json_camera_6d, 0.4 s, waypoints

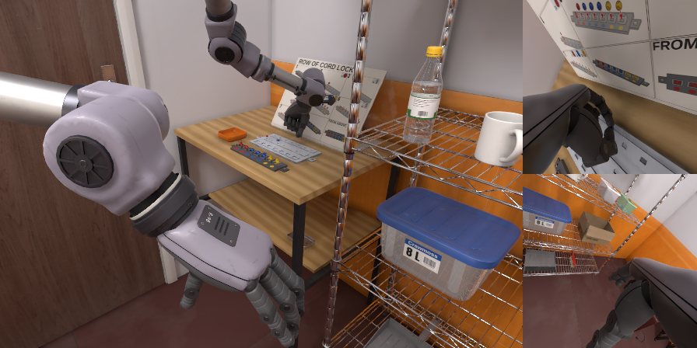R -25 146 382, 1 89 45, 100 3 -8, 96, tips 15 -12 123, 26 105 124, 5 106 125, -16 106 122, -40 102 103. L 130 -131 1231, -16 96 21, 19 24 -95, 0, tips 15 -38 108, 21 -54 110, 5 -44 66, -12 -41 59, -27 -39 54. Base. Camera 1273, -1 -89 -45
{"right": {"position": [-0.025, 0.146, 0.382], "rotation": [0.088, -0.454, 0.887, 0.996, 0.031, -0.083], "gripper": 0.096, "thumb": [0.015, -0.012, 0.123], "index": [0.026, 0.105, 0.124], "middle": [0.005, 0.106, 0.125], "ring": [-0.016, 0.106, 0.122], "little": [-0.040, 0.102, 0.103]}, "left": {"position": [0.130, -0.131, 1.231], "rotation": [0.968, 0.112, 0.223, 0.192, 0.238, -0.952], "gripper": 0.000, "thumb": [0.015, -0.038, 0.108], "index": [0.021, -0.054, 0.110], "middle": [0.005, -0.044, 0.066], "ring": [-0.012, -0.041, 0.059], "little": [-0.027, -0.039, 0.054]}, "base": [0.000, 0.000, 0.000]}

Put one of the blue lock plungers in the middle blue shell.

{"right": {"position": [-0.025, 0.146, 0.382], "rotation": [0.089, -0.454, 0.887, 0.996, 0.031, -0.084], "gripper": 0.096, "thumb": [0.015, -0.012, 0.123], "index": [0.026, 0.105, 0.124], "middle": [0.005, 0.106, 0.125], "ring": [-0.016, 0.106, 0.122], "little": [-0.040, 0.102, 0.103]}, "left": {"position": [0.132, -0.118, 1.193], "rotation": [0.932, 0.334, -0.142, -0.158, 0.020, -0.987], "gripper": 0.000, "thumb": [0.016, -0.041, 0.106], "index": [0.022, -0.050, 0.108], "middle": [0.005, -0.044, 0.066], "ring": [-0.011, -0.041, 0.059], "little": [-0.027, -0.039, 0.054]}, "base": [0.000, 0.000, 0.000]}
